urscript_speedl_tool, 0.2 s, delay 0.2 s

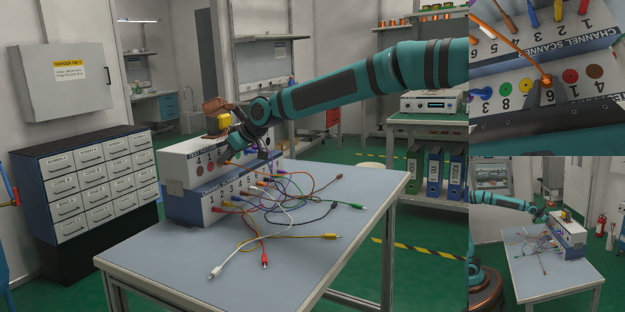R -55 308 1116, -60 67 44, -59 0 -81, 24. Camera 481, -2 26 97, 100 9 0

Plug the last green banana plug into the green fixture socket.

speedl(in_tool([0.052, -0.047, -0.165, 0.55, 0.09, 0.54]), a=5)
rq_move(200)
